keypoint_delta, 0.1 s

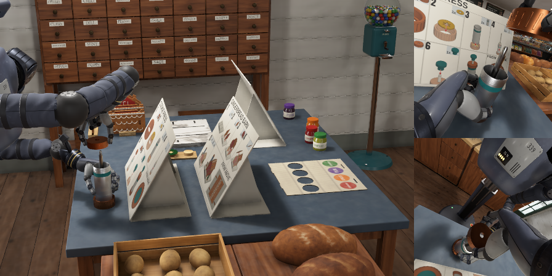R -351 676 1751, 0 100 0, -100 0 -3, 59, tips 15 8 124, 24 82 125, 6 82 125, -10 42 56, -22 42 51. L -347 852 1771, 30 57 -76, -95 11 -30, 47, tips 15 -15 124, 21 -77 125, 4 -77 125, -13 -74 121, -27 -88 110. Camera 1731, 0 36 93, 100 1 0

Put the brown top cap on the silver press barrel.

R501501515484500519521501480t501522498i499489499m500489498r500500501l500500500 L500500500514498504486501496t501478496i499512498m500507498r500503499l500499500
